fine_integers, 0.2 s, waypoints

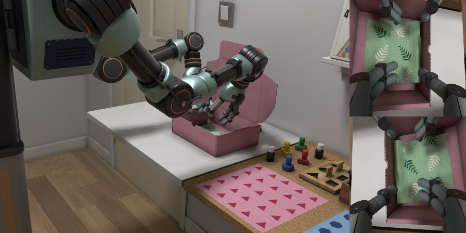R 562 -46 99, -16 40 -90, 99 1 -16, 35, tips 0 -27 146, 12 25 146, -12 25 147. L 562 65 99, -14 -40 -90, -99 -1 16, 35, tips 0 26 146, 12 -25 147, -12 -25 147. Base. Camera -248 -972 561, 53 77 -35, 83 -56 3
56200,-4636,9859,-19475,-19067,-2389,3451,0,-2652,14571,1151,2506,14628,-1152,2512,14656,56163,6511,9859,19686,-18865,2502,3453,0,2635,14566,1152,-2520,14680,-1152,-2536,14674,0,0,0

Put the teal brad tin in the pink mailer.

56333,-4651,10761,-19396,-19010,-2899,3408,0,-2629,14566,1152,2565,14623,-1152,2473,14647,56197,6567,10752,19572,-18866,2884,3463,0,2639,14563,1152,-2554,14691,-1151,-2597,14689,-8,-7,-1
